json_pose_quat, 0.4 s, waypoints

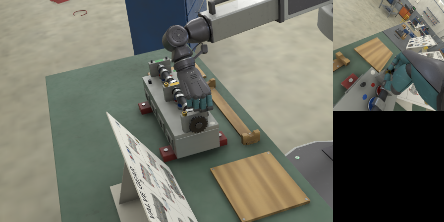R 711 186 144, 0 0 -100, -12 99 0, 0, tips 18 35 104, 19 61 105, 7 37 86, -9 31 78, -18 32 70. Base. Camera 1052 1185 850, -19 -81 -55, -95 30 -12
{"arm": {"position": [0.711, 0.186, 0.144], "rotation": [0.002, -0.062, 0.998, -0.002], "gripper": 0.000, "thumb": [0.018, 0.035, 0.104], "index": [0.019, 0.061, 0.105], "middle": [0.007, 0.037, 0.086], "ring": [-0.009, 0.031, 0.078], "little": [-0.018, 0.032, 0.070]}, "base": [0.000, 0.000, 0.000]}

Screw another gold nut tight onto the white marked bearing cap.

{"arm": {"position": [0.711, 0.184, 0.144], "rotation": [0.000, 0.252, 0.968, -0.004], "thumb": [0.018, 0.037, 0.101], "index": [0.020, 0.056, 0.102], "middle": [0.007, 0.035, 0.082], "ring": [-0.009, 0.030, 0.074], "little": [-0.017, 0.032, 0.067]}}
